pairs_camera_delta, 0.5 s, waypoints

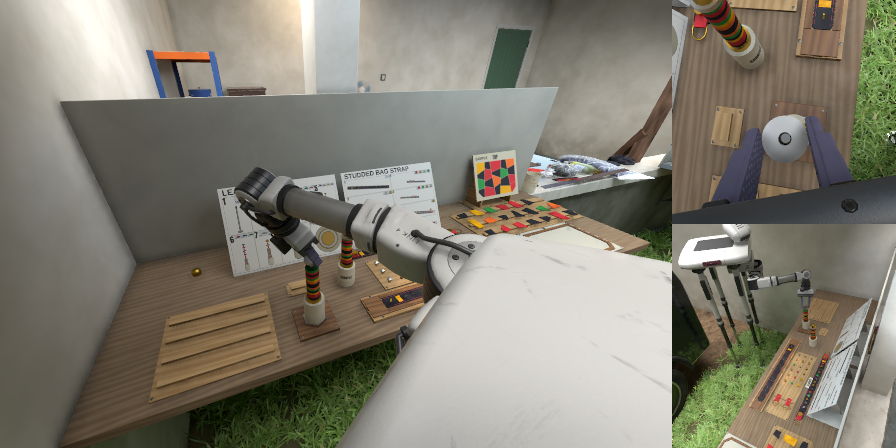R -60 77 636, 36 62 70, 64 38 -66, 37. Base. Head -51 30. Camera 1391, 0 -87 -50

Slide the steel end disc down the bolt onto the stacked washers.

position x=+0 y=+15 z=+9 rotation rx=+0.0 ry=+0.0 rz=-0.1 grip=+11 | base forward=+0 left=+0 turn_left=+0.0
